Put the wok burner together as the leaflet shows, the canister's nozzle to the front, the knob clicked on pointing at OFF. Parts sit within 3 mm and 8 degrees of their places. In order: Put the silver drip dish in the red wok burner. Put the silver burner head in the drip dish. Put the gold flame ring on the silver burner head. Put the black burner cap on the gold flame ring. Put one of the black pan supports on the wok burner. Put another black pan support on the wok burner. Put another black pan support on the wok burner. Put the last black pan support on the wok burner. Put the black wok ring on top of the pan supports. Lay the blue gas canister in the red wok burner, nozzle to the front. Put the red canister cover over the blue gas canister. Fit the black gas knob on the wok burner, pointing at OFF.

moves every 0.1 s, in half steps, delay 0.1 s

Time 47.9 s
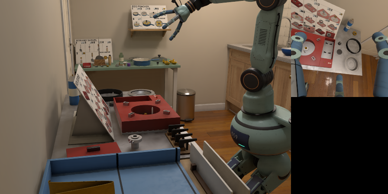C517 R525524629420560496501507600142t500418647i571541647m429541647e634490569

hold
B500499500
B501497500
B502494500
B502491500
B503487500
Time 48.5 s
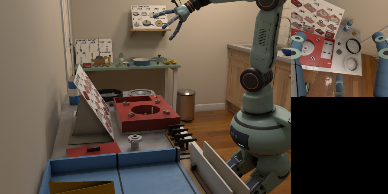C517 R524524630420560496501507600142t500418647i571541647m429541647e634490570

B504484500
B505482500
B505479500
B506476500
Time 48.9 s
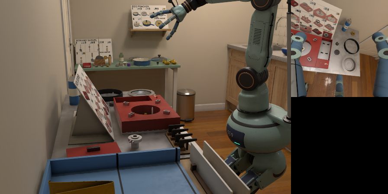C517 R521524635420560496501507600142t500418647i571541647m429541647e630490576

B507474500
B507472500
B507470500
B508468500
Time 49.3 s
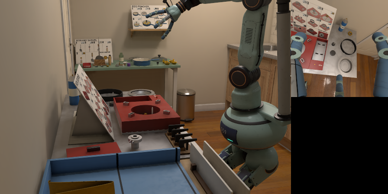C517 R514524646420561496501507600142t500418647i571541647m429541647e624490585

B509466500
B509464500
B509464501
B510463501
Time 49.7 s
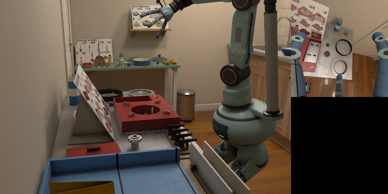C517 R506524658420561496501507600142t500418647i571541647m429541647e615490598

B510462500
B510461500
B510461500
B510461500
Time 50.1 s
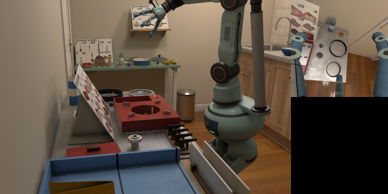C517 R496524673421561496501507600142t500418647i571541647m429541647e606490613

B510461500
B510462500
B509463500
B509464500
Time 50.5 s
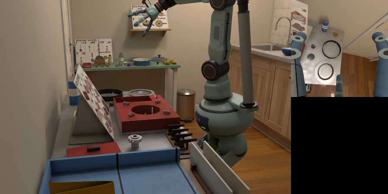C517 R486524688420561496501507600142t500418647i571541647m429541647e596490627

B509465500
B508467500
B508468500
B508469500
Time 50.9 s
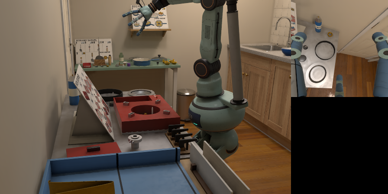C517 R479524699421561496501508600142t500418647i571541647m429541647e587490641

B507472500
B507474500
B506477500
B505480500
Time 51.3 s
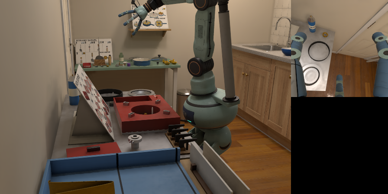C517 R471524712420561496501508600142t500418647i571541647m429541647e580490652

B504482501
B504485501
B503488500
B502491499
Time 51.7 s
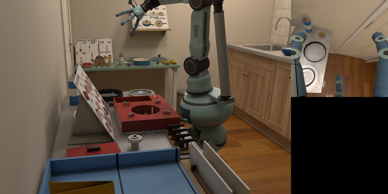C517 R466524719420561496501508600142t500418647i571541647m429541647e576490659

B502494500
hold
hold
hold
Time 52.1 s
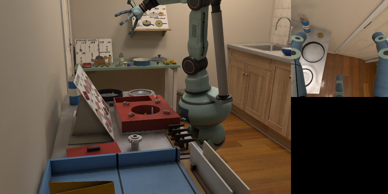C517 R464524721420561496501508600142t500418647i571541647m429541647e574490661

hold
hold
hold
hold
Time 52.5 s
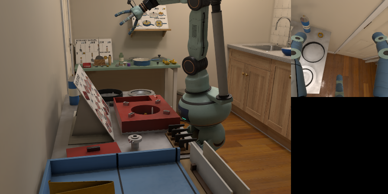C517 R464524721420561496501507600142t500418647i571541647m429541647e574490661

R499516498496504495500t500502500i498499500m502499500
R496534495492508490500t500512500i490494500m510494500
R494558489486512482500i490494500m510494500
R495582485481518475500t500510499i491495499m509495499
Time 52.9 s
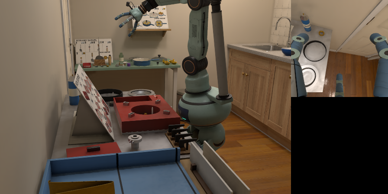C517 R464530720424565497505511599132t500426647i564537647m436537647e574490662

R496598482478522471500t500507499i491495499m509495499
R499606479477526468500t500506500i490495500m510495500
R505608477479528467500t500505500i489494500m511494500
R510610473481530466500t500506500i491495500m509495500
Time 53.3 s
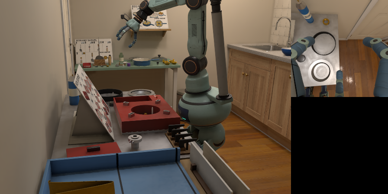C517 R464552716440580497527524593108t500436646i553531647m447531647e572489667

R518608471483530466500t500507500i496497500m504497500
R528606470485530467500t500508500i497498500m503498500
R538602469488530468500t500499500i497498500m503498500
R544598467490532470500t500506501i486492499m514492499
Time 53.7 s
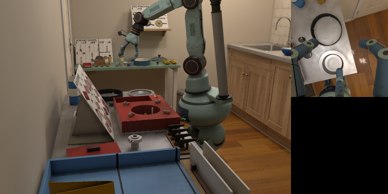C517 R470576710461592498553524581092t500444646i546527647m454526647e566488673

R548596467491530471500t500503500i499500500m501500500
R552594466493530471500t500501500i502501500m498501500
R558592464494530470500t500502499i506504500m494504500
R558590466496530474500t500502500
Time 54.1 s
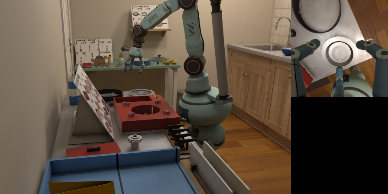C517 R481597703482598499575514565086t500446647i543525646m457525647e561489676

R553584470499526477500i502501500m498501500
R544572475499522479500
R530556484499514485500
R515540493498506494500
